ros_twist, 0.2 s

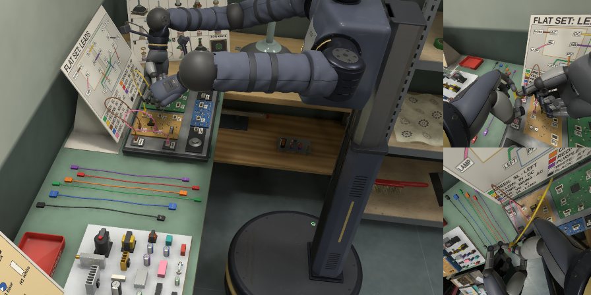R 550 -5 983, -27 85 -46, 29 -38 -88, 0, tips 15 38 125, 16 56 126, 6 44 72, -10 41 64, -21 39 58. L 542 8 969, 27 -42 -87, -81 -59 3, 8, tips 18 -32 106, 18 -65 107, 6 -45 62, -10 -43 56, -22 -42 51. Base. Camera 308 1279 1899, 1 -76 -65, -99 -8 7

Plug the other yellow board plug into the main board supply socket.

right_twist: {linear: {x: 0.000, y: 0.000, z: 0.000}, angular: {x: 0.00, y: 0.00, z: 0.00}}
right_gripper: {position: 0.000}
right_thumb: {thumb_x: 0.000, thumb_y: 0.000, thumb_z: 0.000}
right_index: {index_x: 0.000, index_y: 0.000, index_z: 0.000}
right_middle: {middle_x: 0.000, middle_y: 0.000, middle_z: -0.014}
right_ring: {ring_x: 0.000, ring_y: 0.000, ring_z: -0.013}
right_little: {little_x: 0.005, little_y: 0.000, little_z: -0.007}
left_twist: {linear: {x: 0.000, y: 0.000, z: 0.000}, angular: {x: 0.00, y: 0.00, z: 0.00}}
left_gripper: {position: 0.012}
left_thumb: {thumb_x: 0.000, thumb_y: 0.017, thumb_z: 0.005}
left_index: {index_x: 0.000, index_y: -0.018, index_z: 0.002}
left_middle: {middle_x: 0.000, middle_y: 0.000, middle_z: 0.000}
left_ring: {ring_x: 0.000, ring_y: 0.000, ring_z: 0.000}
left_little: {little_x: 0.000, little_y: 0.000, little_z: 0.000}
cmd_vel: {linear: {x: 0.000, y: 0.000}, angular: {z: 0.00}}
